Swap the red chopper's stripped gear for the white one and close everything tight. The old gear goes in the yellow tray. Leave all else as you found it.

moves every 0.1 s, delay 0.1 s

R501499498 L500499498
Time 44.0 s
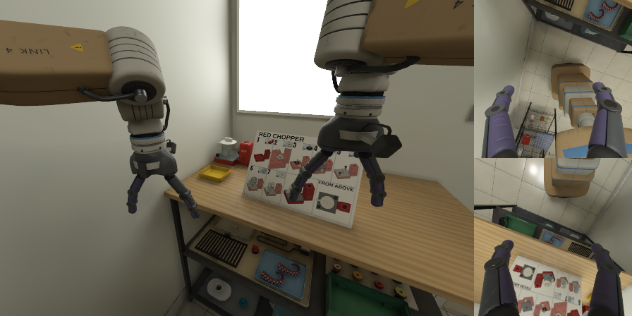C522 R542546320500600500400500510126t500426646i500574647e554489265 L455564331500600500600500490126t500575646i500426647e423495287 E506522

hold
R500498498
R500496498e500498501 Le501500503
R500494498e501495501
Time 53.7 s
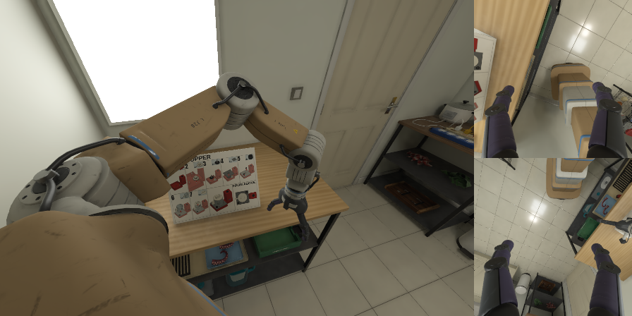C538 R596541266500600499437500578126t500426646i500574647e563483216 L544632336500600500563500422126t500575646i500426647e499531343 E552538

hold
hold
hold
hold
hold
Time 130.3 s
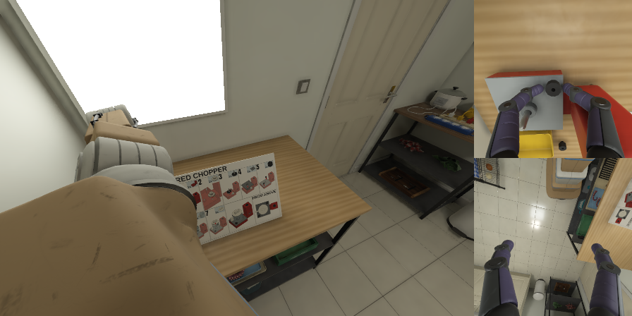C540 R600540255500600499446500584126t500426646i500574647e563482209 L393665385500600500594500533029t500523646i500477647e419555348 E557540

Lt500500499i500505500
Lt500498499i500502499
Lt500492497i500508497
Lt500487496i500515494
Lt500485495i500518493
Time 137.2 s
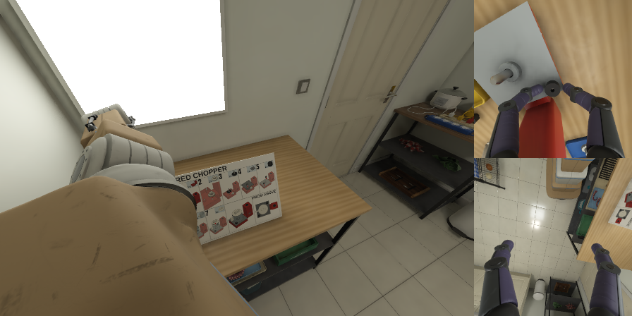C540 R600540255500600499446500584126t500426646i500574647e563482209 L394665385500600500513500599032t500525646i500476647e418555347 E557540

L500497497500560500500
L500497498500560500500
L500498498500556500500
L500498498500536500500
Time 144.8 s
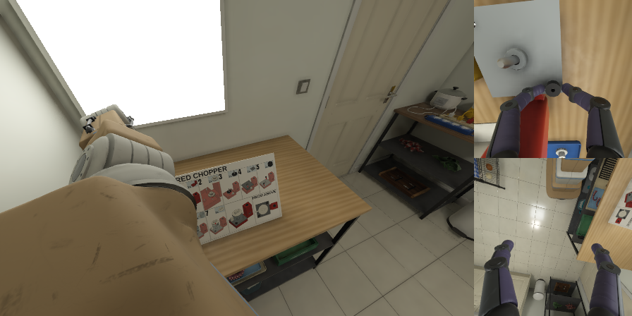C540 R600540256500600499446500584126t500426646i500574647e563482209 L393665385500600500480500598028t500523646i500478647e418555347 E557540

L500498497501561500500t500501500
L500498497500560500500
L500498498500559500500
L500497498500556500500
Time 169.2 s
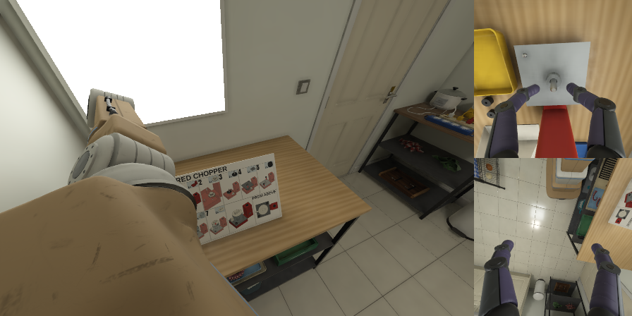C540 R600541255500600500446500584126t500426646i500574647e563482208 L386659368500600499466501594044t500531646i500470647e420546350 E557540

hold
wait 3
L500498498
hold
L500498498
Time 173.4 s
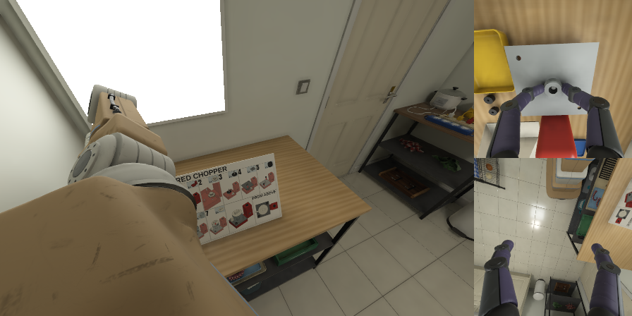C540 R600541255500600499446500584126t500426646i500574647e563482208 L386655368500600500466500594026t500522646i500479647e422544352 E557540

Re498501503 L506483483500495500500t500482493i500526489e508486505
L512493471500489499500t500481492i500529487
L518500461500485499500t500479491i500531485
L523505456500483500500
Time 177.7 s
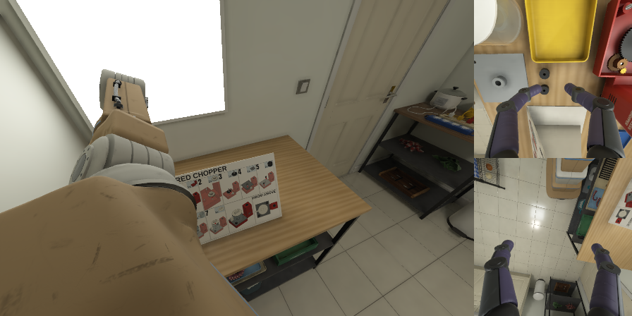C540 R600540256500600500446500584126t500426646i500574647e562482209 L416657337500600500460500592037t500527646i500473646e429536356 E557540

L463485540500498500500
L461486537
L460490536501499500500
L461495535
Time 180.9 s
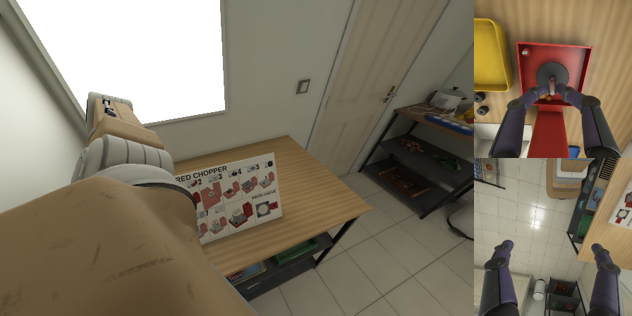C540 R600540256500600500446500584126t500426646i500574647e563482209 L386661368500600500456500590008t500512647i500487647e419547349 E557540

Lt500484491i500524487
Lt500484492
hold
hold
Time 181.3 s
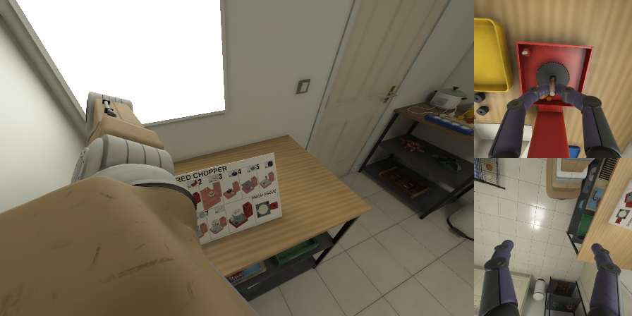C540 R600540256500600499446500584126t500426646i500574647e563482209 L386661368500600500456500590006t500511646i500488646e419548349 E557540

L500492499
L500486499
L500483498
L501480498
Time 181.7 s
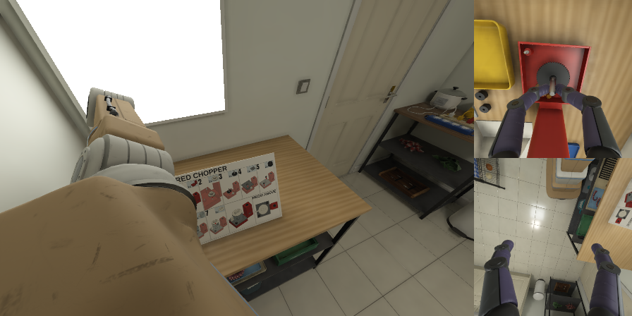C540 R600540256500600499446500584126t500426646i500574647e563482209 L386658368500600500456500590006t500511646i500488646e420546350 E557540

L505476494
L511476489
L523484480
L535495471
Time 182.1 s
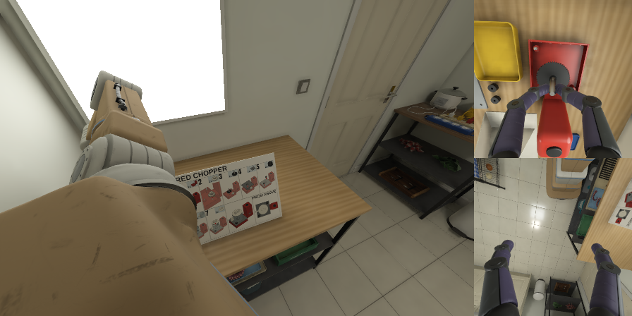C540 R600540255500600499446500584126t500426646i500574647e563482209 L389649366499600500457499590006t500511646i500488646e425538354 E557540

L542503468
L545507470e515492506
L546512473e510497504
L543518477e502504501
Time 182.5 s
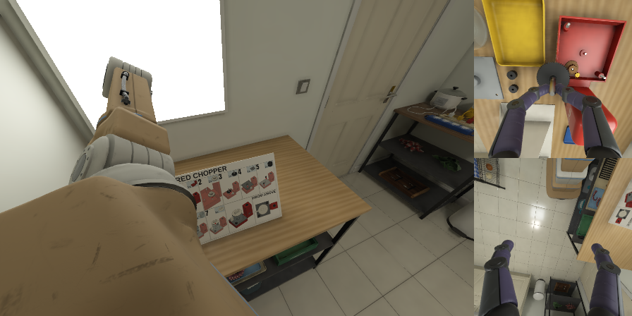C540 R600540256500600499446500584126t500426646i500574647e563482209 L407651353500600501456499590006t500511646i500488646e433532357 E557540

L531526485
L517529491
L507524496
L502516498
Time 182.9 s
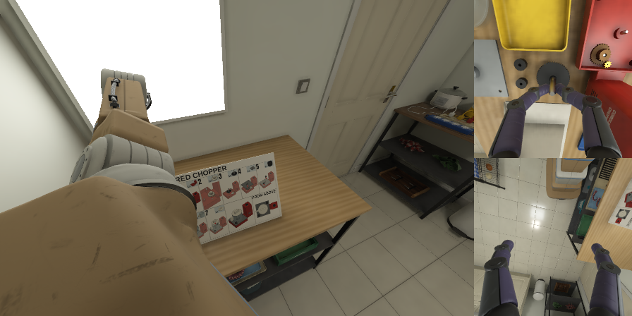C540 R600540256500600500446500584126t500426646i500574647e562482209 L419662348500600500457500590006t500511646i500488646e430536356 E557540

L501507498
hold
L500498499
hold
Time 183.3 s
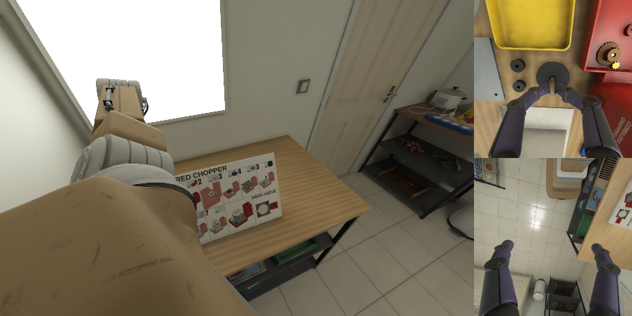C540 R600540256500600500446500584126t500426646i500574647e562482209 L419666348500600500457500590006t500511646i500488646e427540355 E557540

hold
hold
hold
L499499499
hold
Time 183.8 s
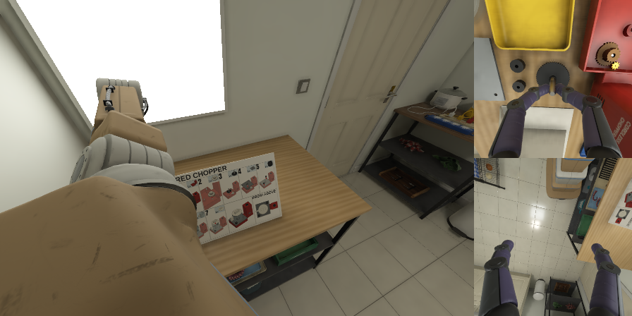C540 R600540256500600499446500584126t500426646i500574647e562482209 L419666348500600500456500590006t500511646i500488646e427540355 E557540

hold
Lt500488495i500518492
Lt500496499i500506498
Lt500501500i500499500
Lt500503500i500497500
Lt500505500i500496500
Lt500513500i500488500
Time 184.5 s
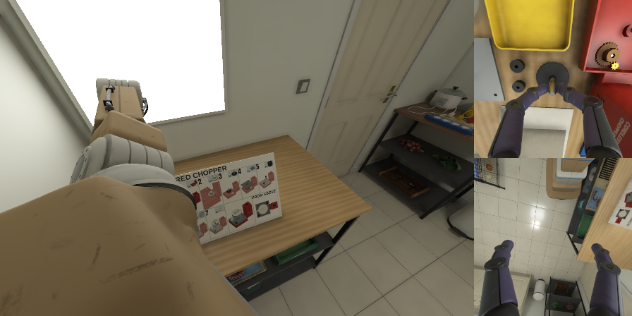C540 R600540256500600499446500584126t500426646i500574647e562482209 L419666348500600500456500590011t500513646i500486647e427540355 E557540

Lt500511500i500490500
Lt500506500i500493500
Li500498500
hold
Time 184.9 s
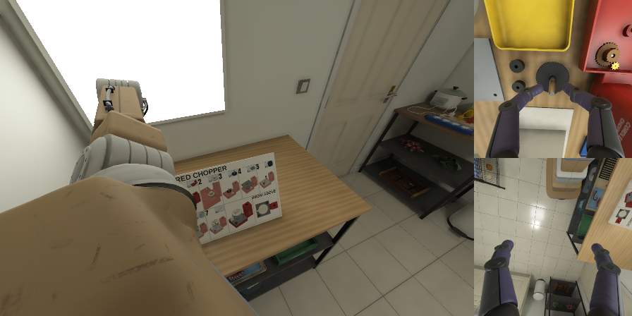C540 R600540256500600499446500584126t500426646i500574647e562482209 L419666348500600500456500590032t500524646i500476647e427540355 E557540

L500497499
L500493499
L500488498
L500484498
L498481499
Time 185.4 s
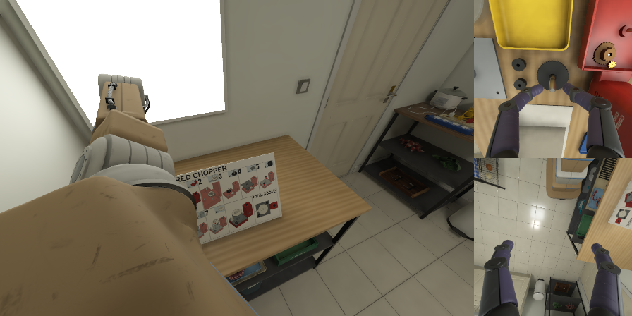C540 R600540256500600499446500584126t500426646i500574647e562482209 L419663348500600500457500590032t500524646i500476647e428538355 E557540

L496477499500499500500
L493475500500498500500
L485482503500496499500
L478493507500494499500
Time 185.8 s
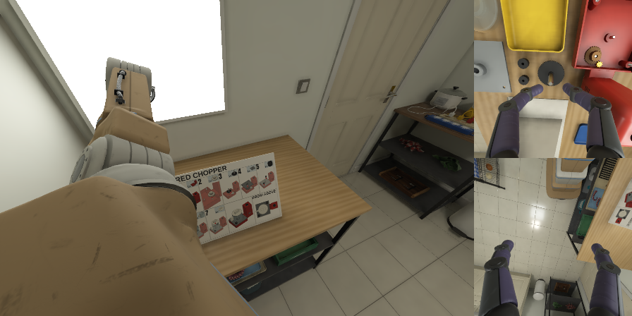C540 R600540256500600499446500584126t500426646i500574647e562482209 L417654349500600500455500589032t500524646i500476647e434532357 E557540

L472505515500495500500
L469513523500496500500
L471518528500497500500
L475518528501498500500
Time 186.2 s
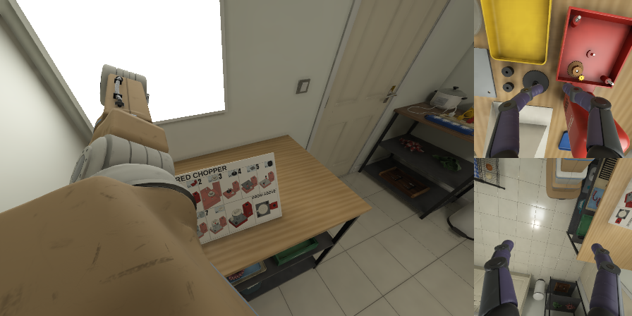C540 R600540256500600500446500584126t500426646i500574647e562482209 L405657357500600499448501586032t500524646i500476647e430535356 E557540

L481514522
L487509515
L492503508
L496501503
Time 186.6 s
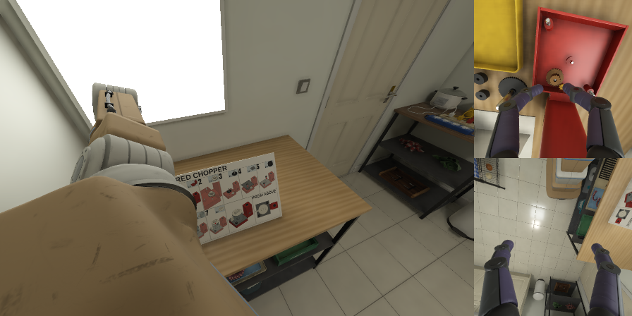C540 R600540255500600500446500584126t500426646i500574647e562482209 L398663366501600500447501585032t500524646i500476647e423543352 E557540

hold
hold
hold
L499507498
L499515497
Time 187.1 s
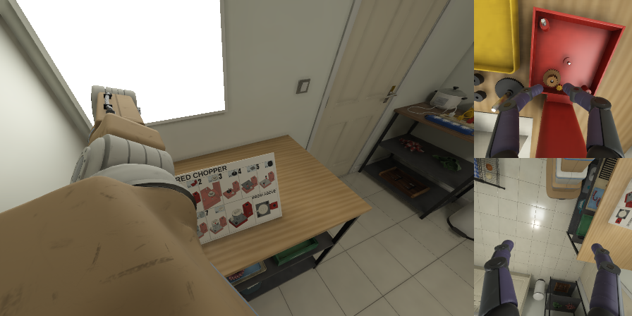C540 R600540256500600499446500584126t500426646i500574647e562482209 L397664366500600500447500585032t500524646i500476647e423544352 E557540

L499516498
L499513499
L500507499
hold
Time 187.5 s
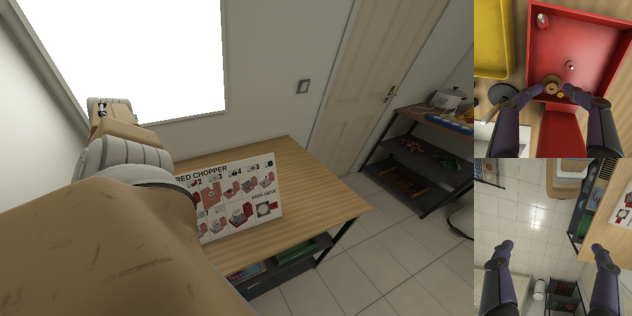C540 R600540256500600500446500584126t500426646i500574647e562482209 L397670366501600500447500585032t500524646i500476647e419550349 E557540

hold
hold
L499498498t500495500i500505500
hold
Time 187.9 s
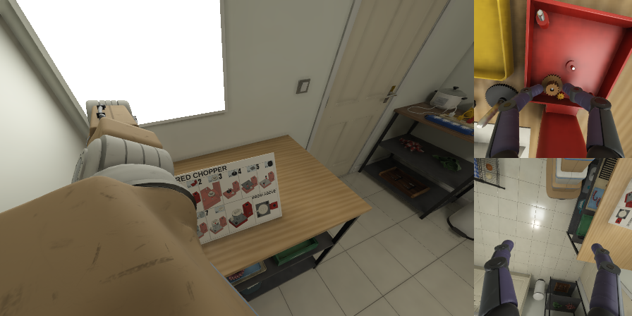C540 R600540256500600499446500584126t500426646i500574647e562482209 L397671366500600500447500585031t500524646i500476647e419550349 E557540

Lt500495500i500505500
Lt500495500i500505500
Lt500495500i500505500
Lt500495500i500505500
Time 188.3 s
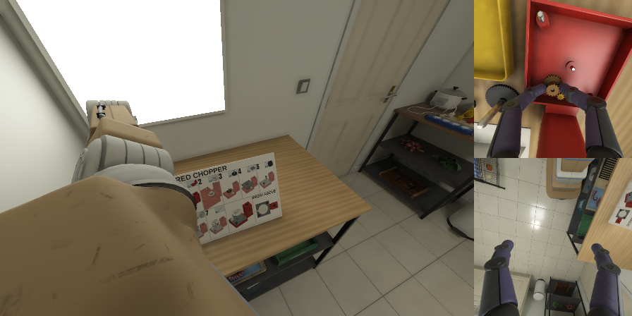C540 R600540256500600499446500584126t500426646i500574647e562482209 L397671366500600500447500585018t500517646i500482647e419550349 E557540

Lt500498499i500504499
Lt500493497i500510496
Lt500489495i500516493
Lt500488495i500518492
Lt500488495
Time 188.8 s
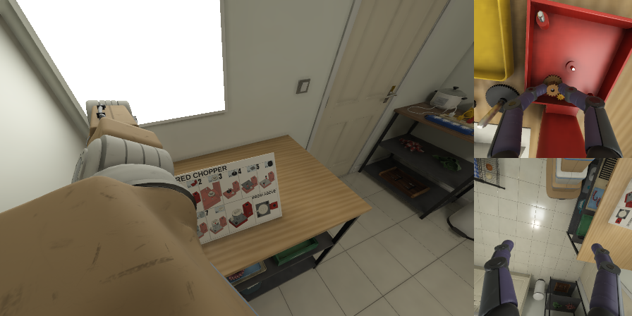C540 R600540256500600499446500584126t500426646i500574647e562482209 L397671366500600500447500585015t500515646i500484646e419550349 E557540

hold
hold
L500492499
L500485499
L500481499
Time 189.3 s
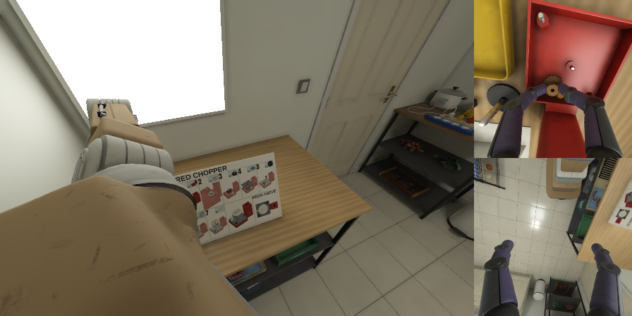C540 R600540256500600499446500584126t500426646i500574647e562482209 L397669366500600500447500585014t500515646i500484646e420550349 E557540

L499479498
L499475493500499500500
L498474487499497500500
L497481476500495500500
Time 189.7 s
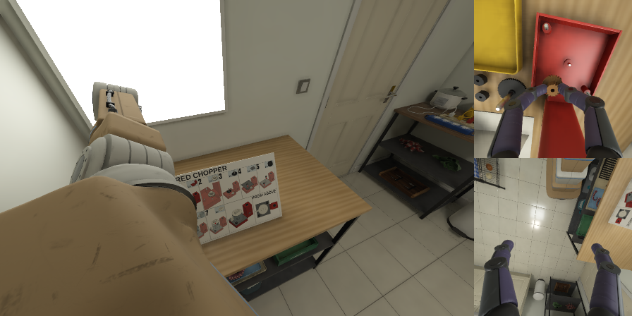C540 R600540256500600499446500584126t500426646i500574647e562482209 L397660364500600501447499584014t500515646i500484646e424543353 E557540

L495492464500492500500
L493500454500490499500
L492505449500490499500
L493507449500490500500
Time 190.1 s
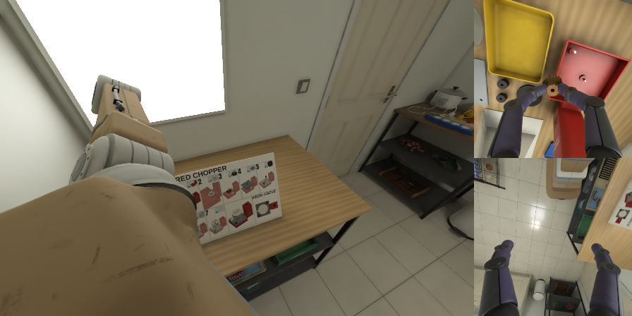C540 R600540256500600499446500584126t500426646i500574647e562482209 L394658349500600500437500577014t500515646i500484646e424540353 E557540

L494507452500490500500
L495506461500491499500
L496504473500494499500
L498501484
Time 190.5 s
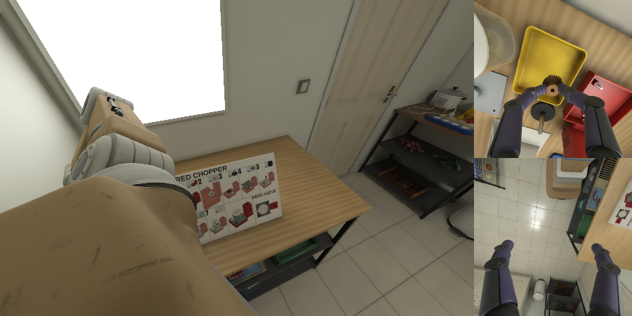C540 R600540256500600500446500584126t500426646i500574647e562482209 L392661332500600500427500568014t500515646i500484646e419546350 E557540

L499500492500499500500
hold
hold
hold
L500506497
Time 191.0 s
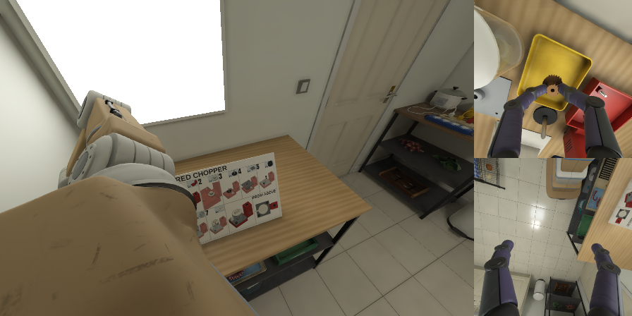C540 R600540256500600499446500584126t500426646i500574647e562482209 L392662329500600500426500567014t500515646i500484646e417547348 E557540

L501514495
L501517495
L500517497
L500515499500500501500
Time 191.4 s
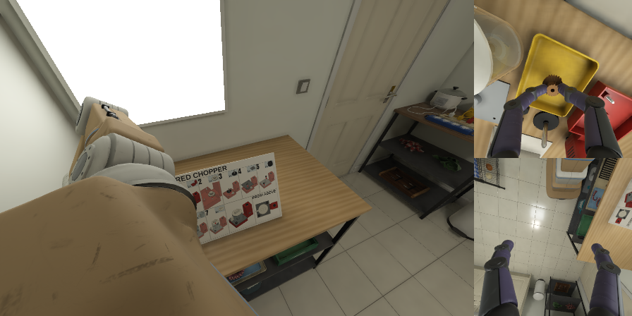C540 R600540256500600500446500584126t500426646i500574647e562482209 L392667328501600500426500567014t500515646i500484646e415551346 E557540

L500513499
L500508499
hold
hold
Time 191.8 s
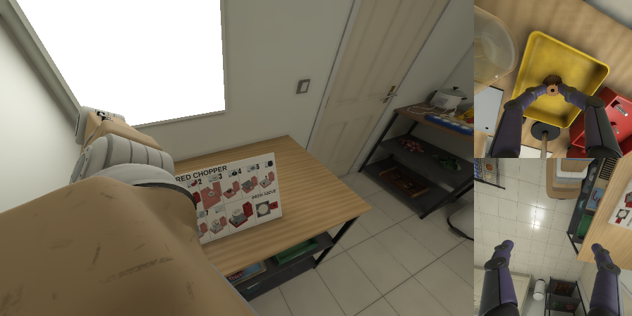C540 R600540256500600500446500584126t500426646i500574647e562482209 L392673328500600500426500567014t500515646i500484646e414554344 E557540

hold
Lt500494498i500509497
Lt500501500i500501500
Lt500502500i500498500
Lt500504500i500496500
Lt500510500i500490500
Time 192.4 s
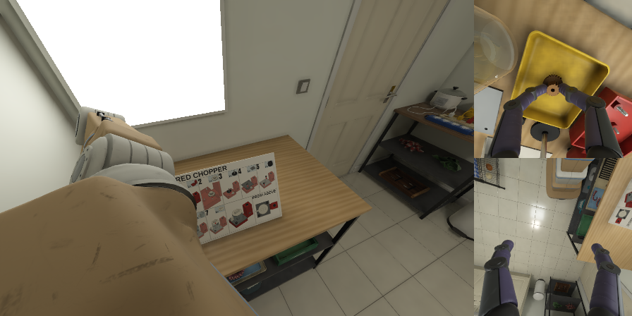C540 R600540256500600500446500584126t500426646i500574647e562482209 L392673328500600500426500567018t500517646i500483647e414554344 E557540

Lt500510500i500490500
Li500494500
Lt500502500
hold
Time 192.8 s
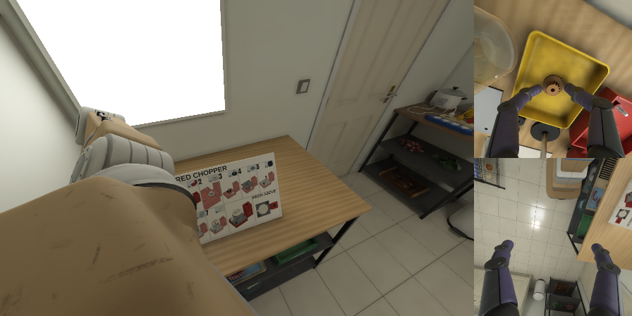C540 R600540256500600500446500584126t500426646i500574647e562482209 L392673328500600500426500567037t500527646i500474647e414554344 E557540

hold
L500496498
L500491498
L499486499
L500483499
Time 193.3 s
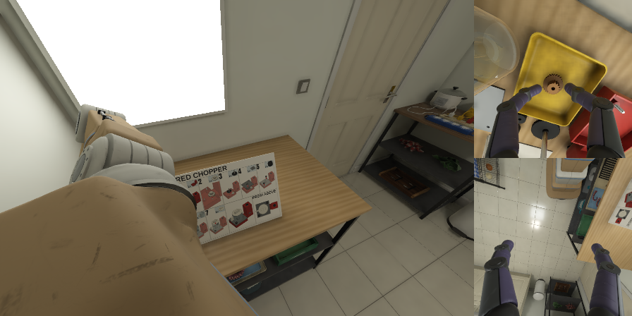C540 R600540256500600499446500584126t500426646i500574647e562482209 L392671328499600500426500567037t500527646i500473647e414553345 E557540

L500478504500501500500
L500471513500503499500
L500467526500505499500
L499467539500508500500
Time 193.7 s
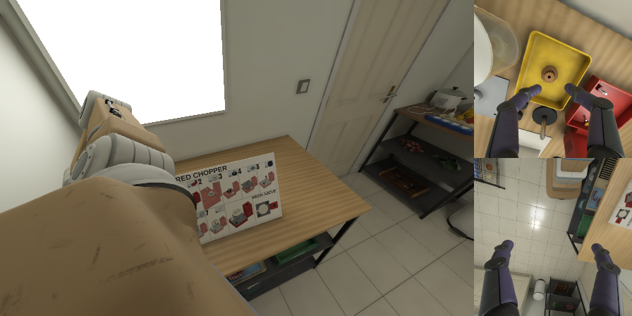C540 R600540256500600500446500584126t500426646i500574647e562482209 L392661332500600500428500569037t500527646i500473647e418547349 E557540

L499470546500510500500e520476512
L499472548500511499500e516479509
L499471550500511499500e515481507
L498472548500510500500
